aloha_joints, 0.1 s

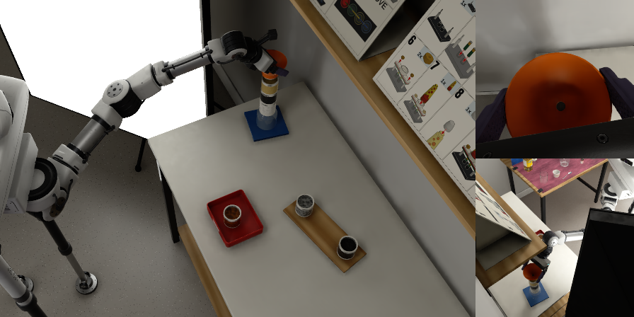R joints -59 102 73 49 -71 -71 156, 905 450 317, 57 38 -73, 55 -83 0, 98. Torso joints 585. Base. Camera 751 -812 1678, 2 55 -83, 100 -2 1
[-1.024, 1.786, 1.270, 0.847, -1.231, -1.248, 2.715, 0.89, 0.585, 0.000, 0.000, 0.000]

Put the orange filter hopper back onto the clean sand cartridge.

[-1.026, 1.776, 1.274, 0.852, -1.222, -1.237, 2.711, 0.80, 0.585, 0.000, 0.000, 0.000]
